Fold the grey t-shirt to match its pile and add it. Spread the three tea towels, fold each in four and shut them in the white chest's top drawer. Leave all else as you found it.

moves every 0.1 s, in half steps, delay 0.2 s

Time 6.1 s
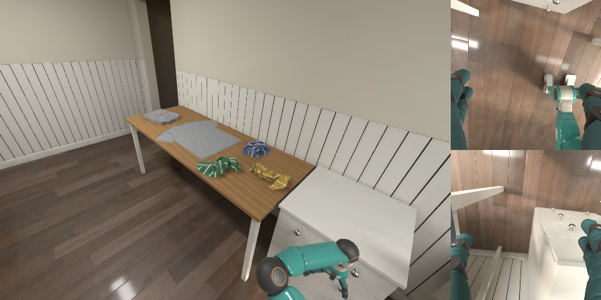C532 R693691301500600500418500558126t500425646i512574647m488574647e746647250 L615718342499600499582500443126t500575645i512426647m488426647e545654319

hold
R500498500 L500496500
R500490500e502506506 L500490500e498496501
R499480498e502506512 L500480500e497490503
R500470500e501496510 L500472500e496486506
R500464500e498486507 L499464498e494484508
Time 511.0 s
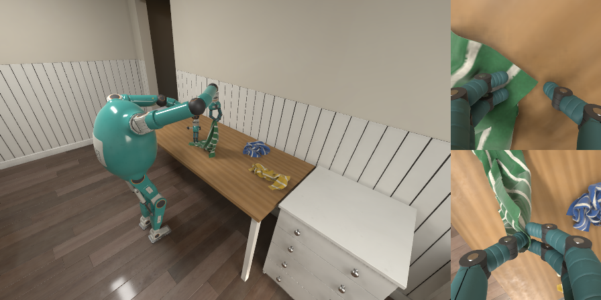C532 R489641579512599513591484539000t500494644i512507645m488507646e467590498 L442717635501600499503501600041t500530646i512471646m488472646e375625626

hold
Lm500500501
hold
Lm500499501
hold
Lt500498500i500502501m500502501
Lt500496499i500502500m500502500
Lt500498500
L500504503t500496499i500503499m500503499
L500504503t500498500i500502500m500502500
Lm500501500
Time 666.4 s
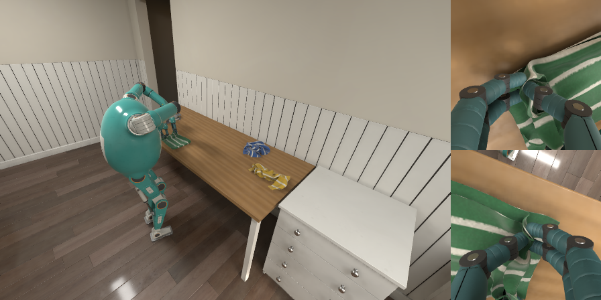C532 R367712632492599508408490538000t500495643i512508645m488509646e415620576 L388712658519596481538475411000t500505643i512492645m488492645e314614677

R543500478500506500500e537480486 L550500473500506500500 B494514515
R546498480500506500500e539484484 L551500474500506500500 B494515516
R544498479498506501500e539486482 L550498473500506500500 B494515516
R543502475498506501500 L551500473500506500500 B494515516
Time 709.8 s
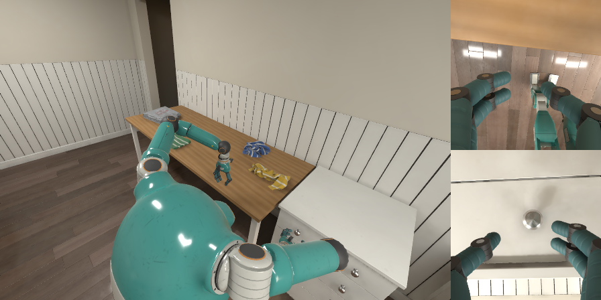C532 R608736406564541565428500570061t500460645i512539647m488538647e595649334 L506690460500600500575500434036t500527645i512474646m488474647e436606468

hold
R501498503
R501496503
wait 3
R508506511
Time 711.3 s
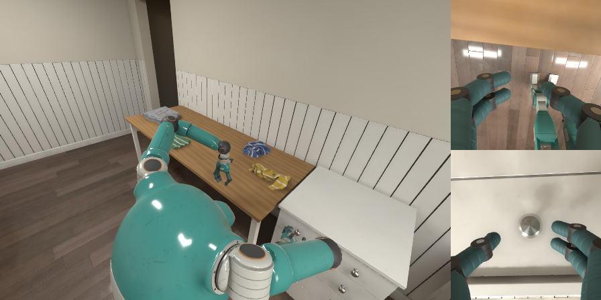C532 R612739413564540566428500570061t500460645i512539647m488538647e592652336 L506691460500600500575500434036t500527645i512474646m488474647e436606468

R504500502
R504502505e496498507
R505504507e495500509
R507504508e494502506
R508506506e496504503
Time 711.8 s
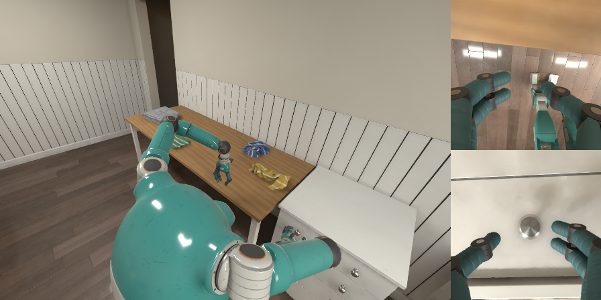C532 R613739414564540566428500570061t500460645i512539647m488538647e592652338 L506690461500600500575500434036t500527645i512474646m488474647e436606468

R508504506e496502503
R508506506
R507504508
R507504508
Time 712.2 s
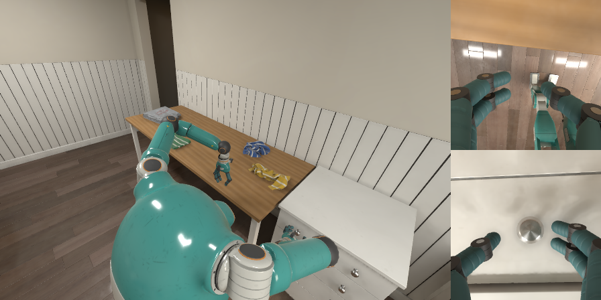C532 R615740415564540566428500570061t500460645i512539647m488538647e591653338 L506691460500600500575500434036t500527645i512474646m488474647e436606468

R507504508501500503500
R508504506
R504504505500500500500
R503502504
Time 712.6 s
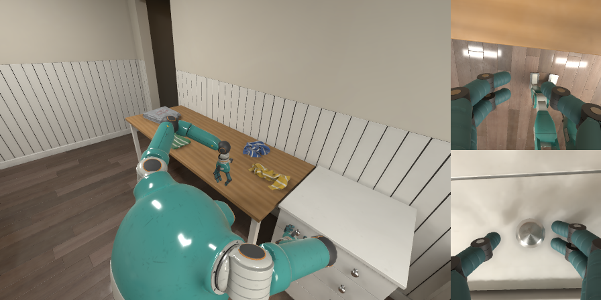C532 R616741417563541566428499570061t500460645i512539647m488538647e590654339 L506691461500600500575500434036t500527645i512474646m488474647e436606468

hold
Rm500501500
hold
Rt500501500i500499500m500499500
Rt500503500i500498500m500498500
Rt500510499i500492499m500492499
Rt500518497i500486498m500486498
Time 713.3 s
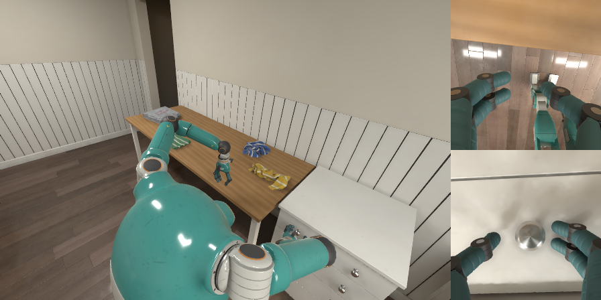C532 R616741417563541566428500569061t500461645i512538647m488538646e590654339 L506691460500600500575500434036t500527645i512474646m488474647e436606468

Rt500519495i500485497m500483497
Rt500511498i500490499m500489499
Rt500490503i500505502m500506502
Rt500485504i500507502
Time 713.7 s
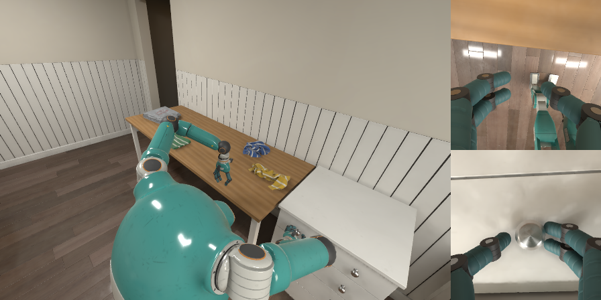C532 R616741418563541566428500570030t500479642i512527645m488524644e590654339 L506690461500600500575500434036t500527645i512474646m488474647e436606468

Ri500508502
Rt500496500i500503500m500508501
Rt500501500i500498499m500503501
Rt500503500m500499501
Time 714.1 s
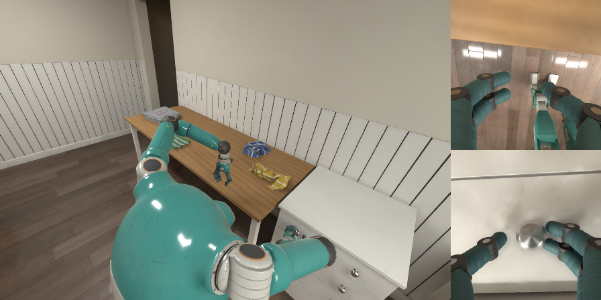C532 R617741417564541566428500570047t500467645i512533647m488529646e590654339 L506690460500600500575500434036t500527645i512474646m488474647e436606468

Rt500510498i500492498m500493499
Rt500517496i500487498m500487498
Rt500517495i500486497m500485497
Rt500509497i500490498m500491498
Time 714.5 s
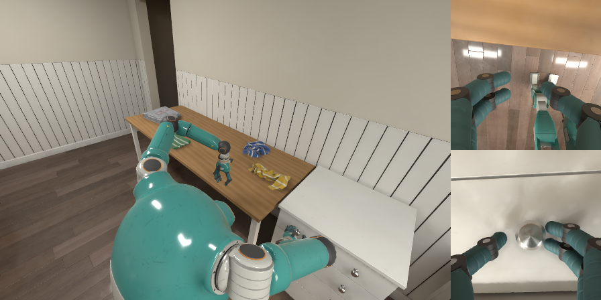C532 R616741417563541566428500570038t500473644i512528646m488527646e590654339 L506691460500600500575500434036t500527645i512474646m488474647e436606468

Rt500491503i500501501m500507502
Rt500494503m500505502
Rt500501501i500498500m500500501
Rt500510498i500492498m500493499
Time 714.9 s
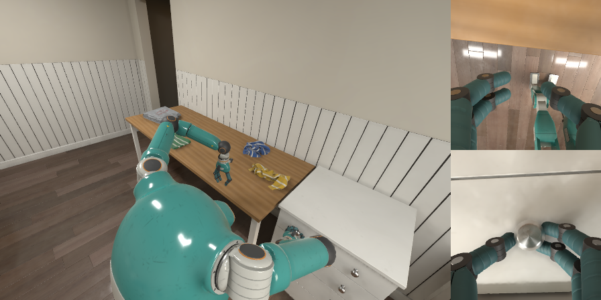C532 R616741418563541566428499570026t500480643i512526646m488518645e590654339 L506691461500600500575500434036t500527645i512474646m488474647e436606468

Rt500515495i500487497m500488497
Rt500510496i500489497m500491497
Rt500512495i500485496m500492497
Rt500509497i500487497m500495499
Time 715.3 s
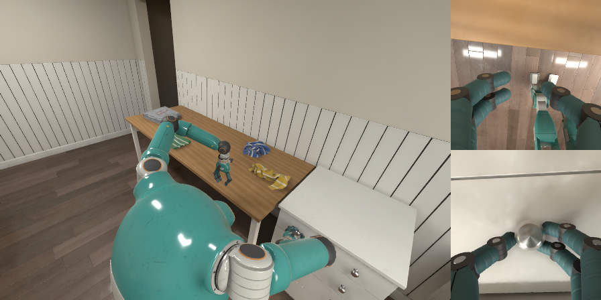C532 R616741418564541566428500570022t500482643i512526646m488516645e590654339 L506691461500600500575500434036t500527645i512474646m488474647e436606468

Rt500512495i500485496m500493498
Rt500515494i500482495m500491497
Rt500511496i500485496m500494498
Rt500513494i500483495m500493497
Rt500511496i500485496m500495498
Rt500515494i500482495m500491497
Rt500517493i500480494m500489496
Rt500515494i500482495m500491497
Rt500517493i500480494m500490497
Rt500519491i500477493m500488495
Rt500520491m500487495
Rt500521490i500476492
R499500497i500478493m500485494
R496500495
R491500491
R486502484
R480502478
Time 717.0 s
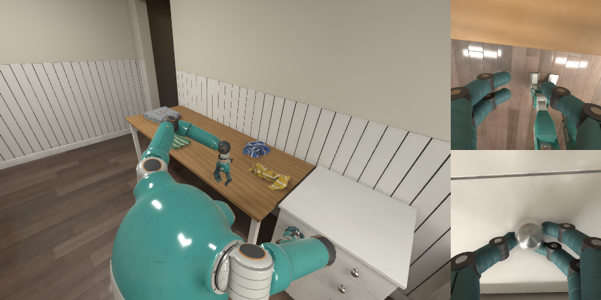C532 R617741418564541566428500570019t500483643i512526646m488513645e590654339 L506691461500600500575500434036t500527645i512474646m488474647e436606468

R473502474
R469502470
R468502467t500521490i500476493m500484493
R468502467
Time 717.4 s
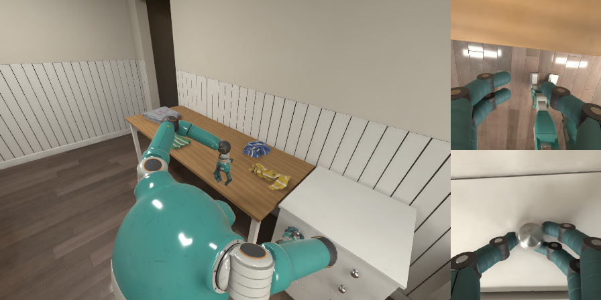C532 R615741416564540565429500570020t500484644i512527646m488514645e591654338 L506691461500600499575500434036t500527645i512474646m488474647e436606468

R470502471
R474502473
R474502473
R472502472
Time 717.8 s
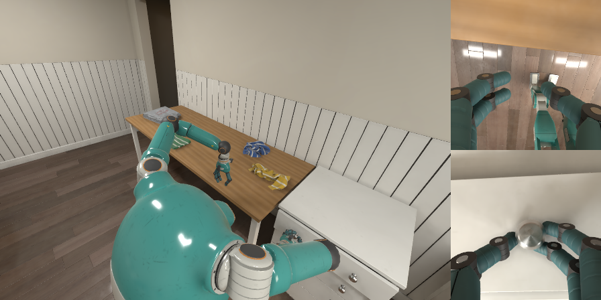C532 R610741411564540565429500570020t500484644i512526647m488514645e592654335 L506691461500600500575500434036t500527645i512474646m488474647e436606468

R474502473
R476502476
R481502481
R484502483
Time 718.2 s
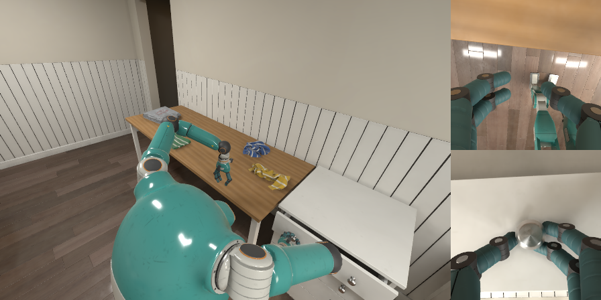C532 R607741408564540565429499570020t500484644i512526647m488514645e592655334 L506691461500600500575500434036t500527645i512474646m488474647e436606468

R487502486
hold
hold
R488504489
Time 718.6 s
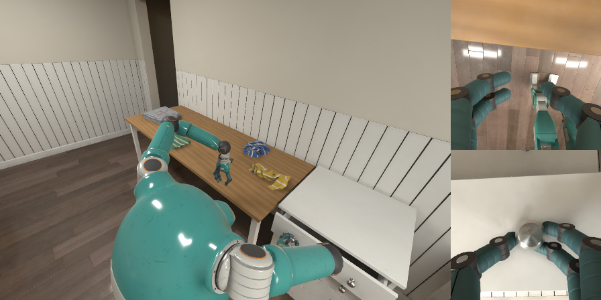C532 R606741406564540566429499570020t500484644i512526647m488514645e592655333 L506691461500600500575500434036t500527645i512474646m488474647e436606468

R482504483
R476502476
R470502471
R466502466
R463504462
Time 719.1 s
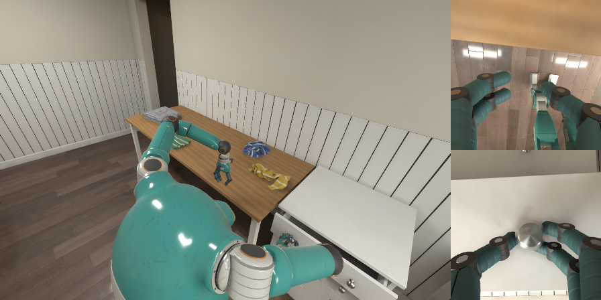C532 R604741405564540565429499570020t500483644i512526647m488514645e593655332 L506691461500600500575500434036t500527645i512474646m488474647e436606468

R462502462
R462502460
R462502460
R462502460
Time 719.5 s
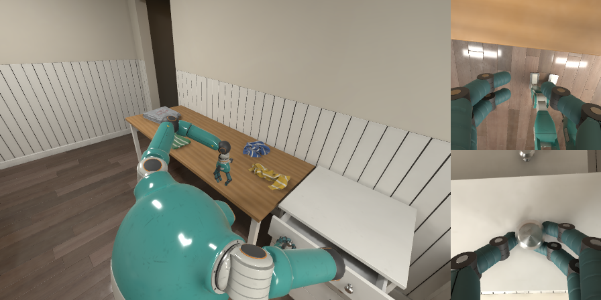C532 R599741399564540565429499570020t500483644i512526647m488514645e593657329 L506691461500600500575500434036t500527645i512474646m488474647e436606468

R460502461
R462502460
R461502459
R462502460
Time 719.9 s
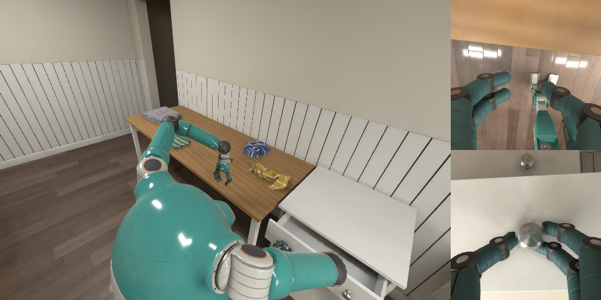C532 R593741394564540565429499570020t500483644i512526647m488514645e593658327 L506691461500600500575500434036t500527645i512474646m488474647e436606468

R462502460
R462502460
R462502460
R462502460
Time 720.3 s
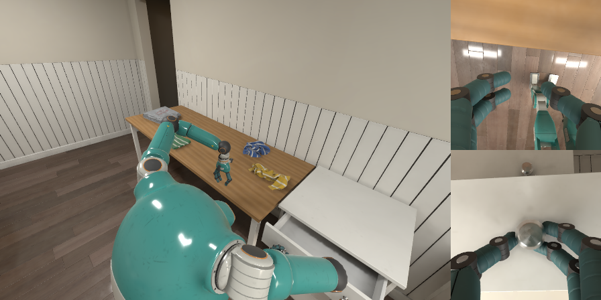C532 R587741387564540566429499570020t500484644i512526647m488514645e593661324 L506691461500600500575500434036t500527645i512474646m488474647e436606468

R462502460
R462502460
R461502459
R461502459
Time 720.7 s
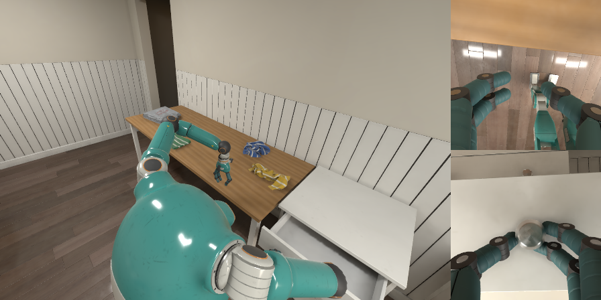C532 R582741381564540566429499570020t500484644i512526647m488514645e592663321 L506691461500600500575500434036t500527645i512474646m488474647e436606468

R462502460
R462502460
R462502460
R461502459
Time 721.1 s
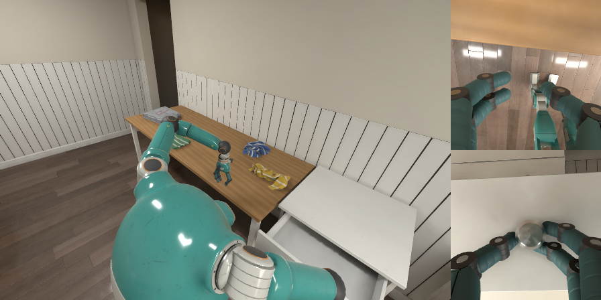C532 R576741375564540566429499570020t500484644i512526647m488514645e591667318 L506691461500600500575500434036t500527645i512474646m488474647e436606468

R462502460
R466502462
R469502465
R475502471
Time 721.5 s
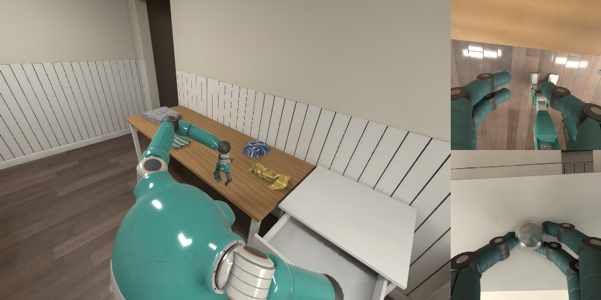C532 R569741368564540566429499570020t500484644i512526647m488514645e588671314 L506691461500600500575500434036t500527645i512474646m488474647e436606468

R478502477
hold
R489502487
hold
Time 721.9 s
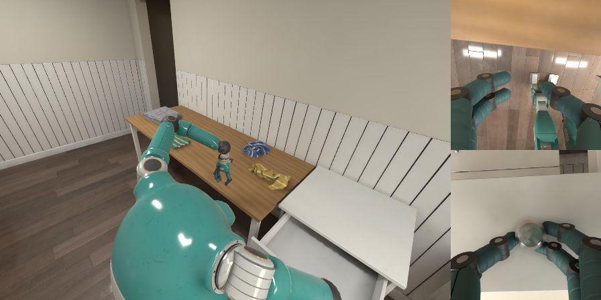C532 R566741365564540566429499570019t500484644i512526647m488514645e588672313 L506691461500600500575500434036t500527645i512474646m488474647e436606468

hold
R490502488
R486502484
R480502478
R475502471
R469502468
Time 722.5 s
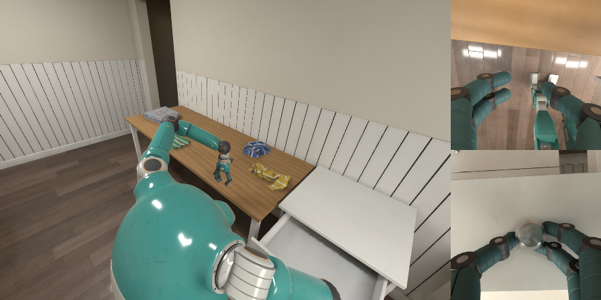C532 R565741364564540566429499570020t500484644i512526647m488514646e587673313 L506691461500600500575500434036t500527645i512474646m488474647e436606468

R470502466
R470502466
R470502466
R470502466
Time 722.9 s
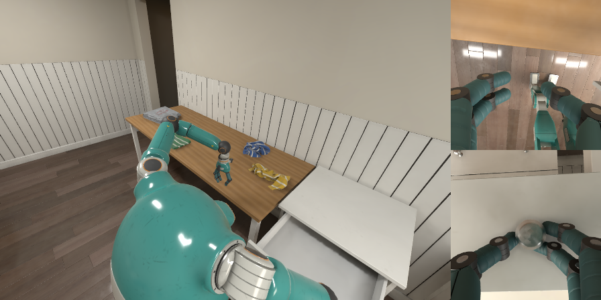C532 R561741360564540566429499570019t500484644i512527647m488514646e585676311 L506691461500600500575500434036t500527645i512474646m488474647e436606468

R475502471
R480502478
hold
hold
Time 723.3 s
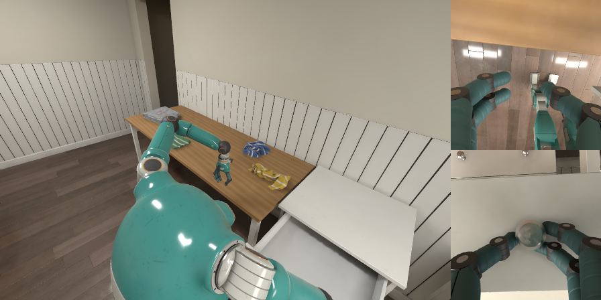C532 R557741356564540566429499570019t500484644i512527647m488514646e583678309 L506691461500600500575500434036t500527645i512474646m488474647e436606468

R500500500500500500500
hold
hold
R499500497
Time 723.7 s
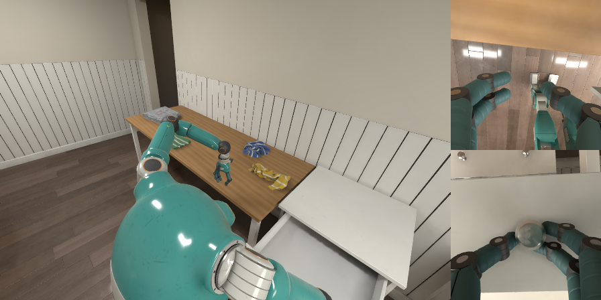C532 R557741356564540565429499570019t500484644i512526647m488513645e584678309 L506691460500600500575500434036t500527645i512474646m488474647e436606468

L500500500
R500500500
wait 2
L500500500
R499500497t500518492i500479494m500488495
R495500493500500500500t500514494i500482495m500491497
R492502489498498499500t500515494e497506480
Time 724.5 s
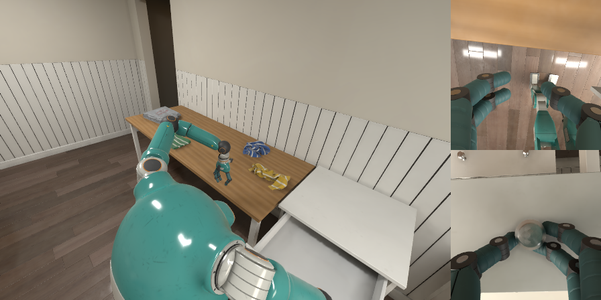C532 R557741356564540566429499570019t500484644i512526647m488512645e584678309 L506690461500600500575500434036t500527645i512474646m488474647e436606468

R492502489t500518492i500479494m500488495e496506473
Ri500480494e496506478
Ri500479494m500486494e497506480
Rt500511496i500486497m500492497
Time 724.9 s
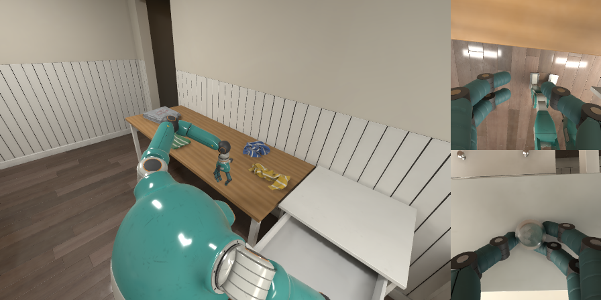C532 R557741356564540566428500570020t500483644i512527647m488514646e583678306 L506690461500600500575500434036t500527645i512474646m488474647e436605468

R493502492t500503499i500497499m500498499e495504479
Rt500499500i500501500m500501500e494504477
Rt500498500i500502500m500502500
R495502493
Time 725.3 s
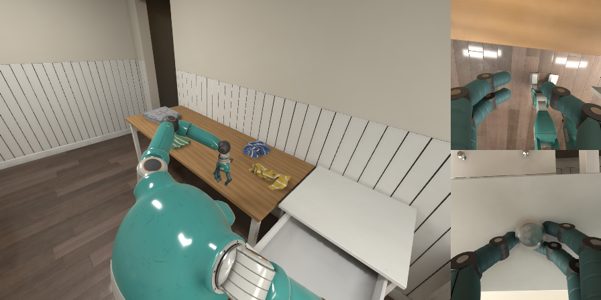C532 R557741356564540566428500570023t500482645i512528647m488515646e583679302 L506690461500600500575500434036t500527645i512474646m488474647e436605468

hold
Rt500495500i500503500m500505499
Rt500494500i500503499m500509499e497504489
Rt500494501i500502499m500510499
Rt500496501i500498499m500507499
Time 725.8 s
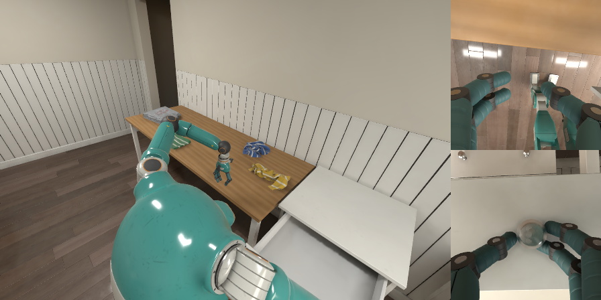C532 R557741355564540566428500570030t500479645i512531647m488520647e583679300 L506690461500600500575500434036t500527645i512474646m488474647e436606468

Rt500493501i500501500m500509499e498500492
Ri500499500m500504500
Ri500499500m500501501e497502485
hold
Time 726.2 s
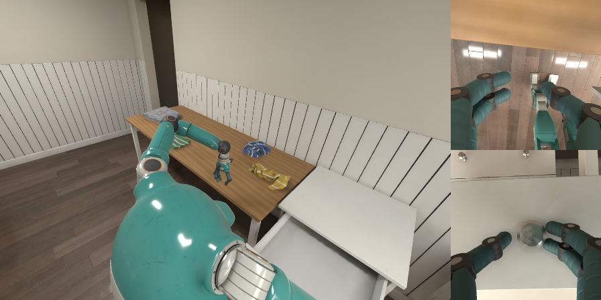C532 R556741355564540566428500570040t500473645i512531647m488529646e582680299 L506690461500600500575500434036t500527645i512474646m488474647e436605468

Rt500495500i500503500m500503501
R501500503m500503500e499500493
Re498500487
hold
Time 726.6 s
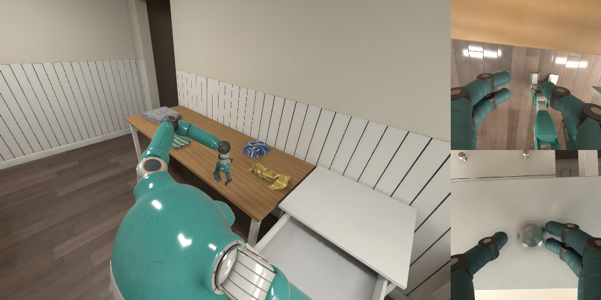C532 R556741355564540566428500569046t500468646i512531647m488531647e582680297 L506690461500600500575500434036t500527645i512474646m488474647e436606468

Rt500496500i500504500m500504500
Re498502490
R500500500
Rm500501500
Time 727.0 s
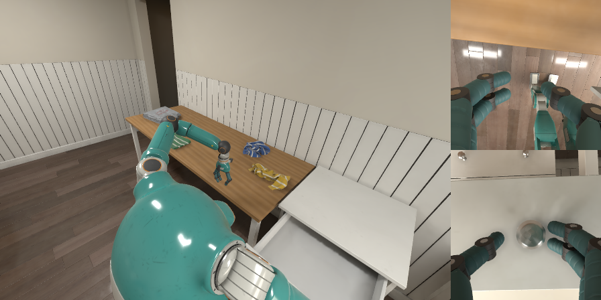C532 R556741355563540566428500569055t500463646i512535647m488535647e581680295 L506690461500600500575500434036t500527645i512474646m488474647e436606468

Rt500498500i500502500m500502500e498500492
hold
Re497502485
hold
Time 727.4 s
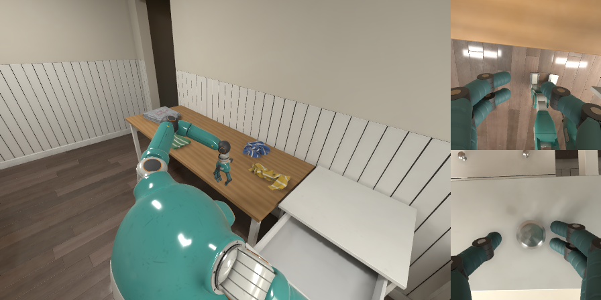C532 R557741355564540566428500570059t500461646i512537647m488537647e581680294 L506690461500600500575500434036t500527645i512474646m488474647e436605468

hold
hold
hold
hold
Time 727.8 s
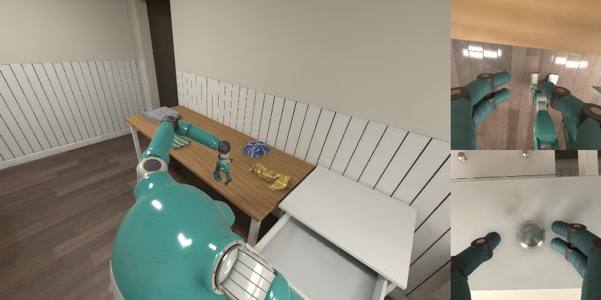C532 R557741355564540566428500569061t500460646i512538647m488539647e581680292 L506690461500600500575500434036t500527645i512474646m488474647e436605468

hold
R501502498
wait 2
R496486498499500502500e499496484
R495474497496500503500e500492470
R496468495495500504500e504490475
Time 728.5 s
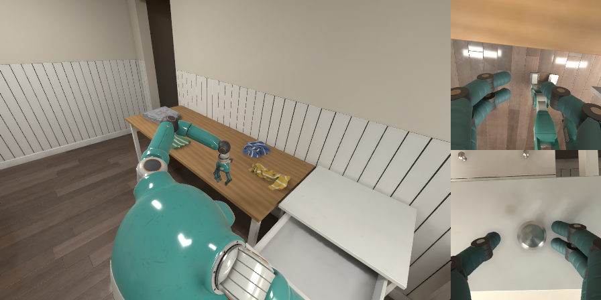C532 R557741355563540566428500569061t500460646i512538647m488539647e580680291 L506690461500600500575500434036t500527645i512474646m488474647e436606468

R494468494495500504500e508488489
R495468497496500503500
R496470498498500504500
R497482496
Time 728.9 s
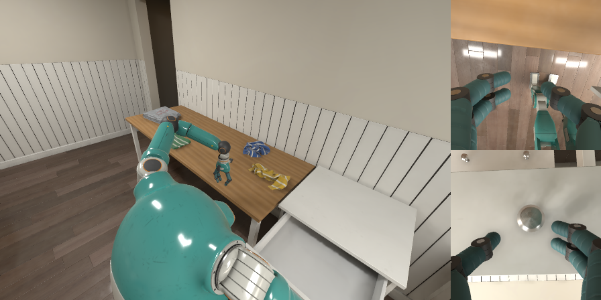C532 R555734354562544564428500570061t500460646i512538647m488539647e582678287 L506690460500600500575500434036t500527645i512474646m488474647e436605468

hold
hold
hold
B499501500
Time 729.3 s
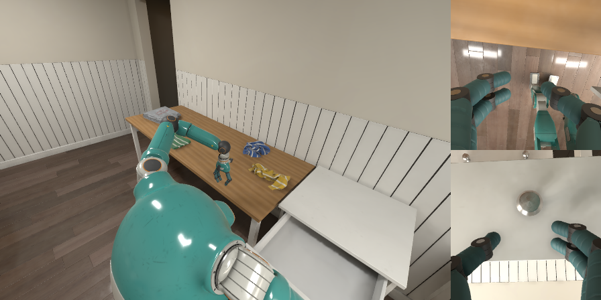C532 R555731354562546564428499570061t500460646i512538647m488539647e583677286 L506690461500600500575500434036t500527645i512474646m488474647e436606468

B497505500
B494511500
B490516500
B487521501
B485526501
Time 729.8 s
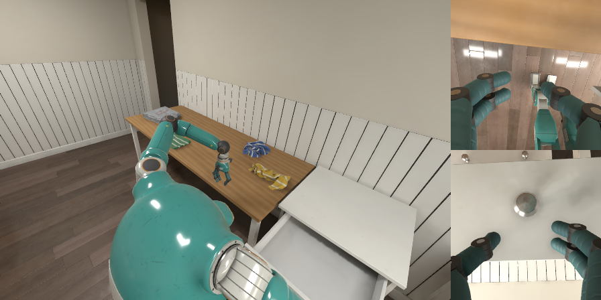C532 R553731354562546564428499570061t500460646i512538647m488539647e580677287 L504690461500600500575500434036t500527645i512474646m488474647e434606468

B483530501
B481532501
B480534501
B479536501
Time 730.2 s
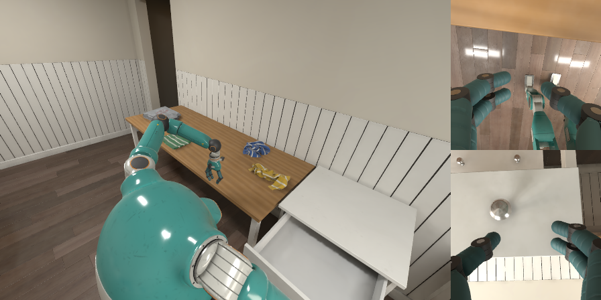C532 R538731358561546564428499569061t500460646i512538647m488539647e564677291 L489690465500600500575500434036t500527645i512474646m488474647e417606472

B479537501
B479535501
B480534501
B481532501
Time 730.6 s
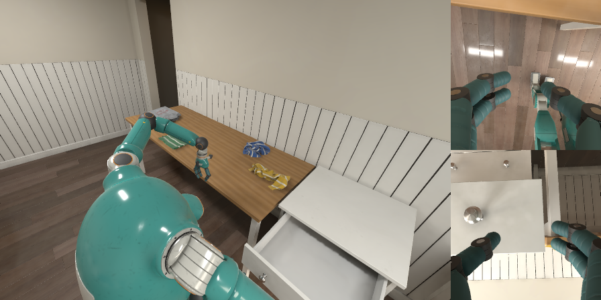C532 R521731362561546564428499569061t500460646i512538647m488539647e547677296 L471690469500600500576500435036t500527645i512474646m488474647e399606476

B483529501
B485526500
B488522500
B491516501
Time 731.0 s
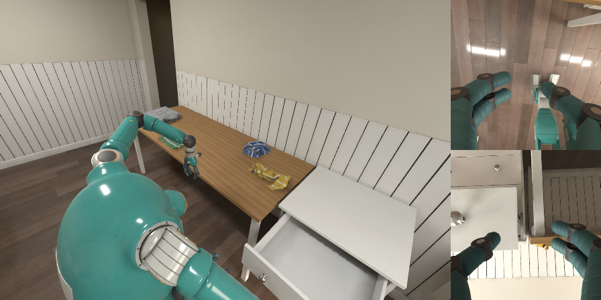C532 R507731366561546565428499569061t500460646i512538647m488539647e535677299 L457690472500600500576500435036t500527645i512474646m488474647e387606479

B494511501
B496506500
hold
hold
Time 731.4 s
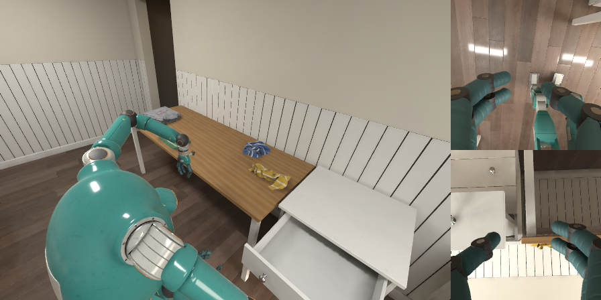C532 R498731368561546565428500569061t500460646i512538647m488539647e527677301 L448690475500600500576500435036t500527645i512474646m488474647e378606481

hold
hold
hold
hold
